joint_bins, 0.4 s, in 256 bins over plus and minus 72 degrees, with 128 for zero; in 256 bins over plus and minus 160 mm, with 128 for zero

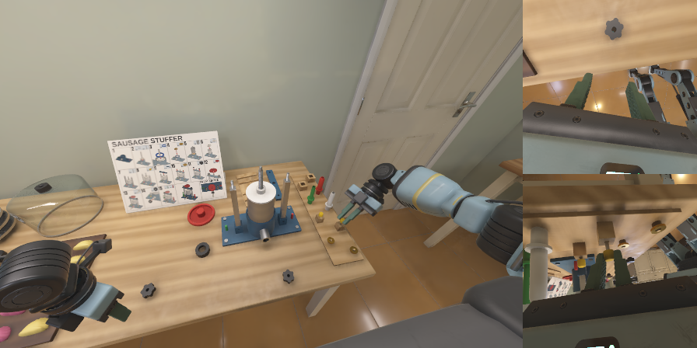R joints 83 56 -77 58 125 -86 67, 490 -390 827, -20 68 -71, -96 -27 0, 14. L joints 126 65 -125 133 79 -70 45, 347 290 875, -1 0 -100, -39 -92 0, 54. Torso joints 440. Base. Head -12 40. Camera 178 -18 1362, 75 -16 -64, -21 -98 0

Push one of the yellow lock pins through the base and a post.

133 136 130 149 121 132 137 0 128 128 128 128 128 128 128 126 128 128 128 128 128 128
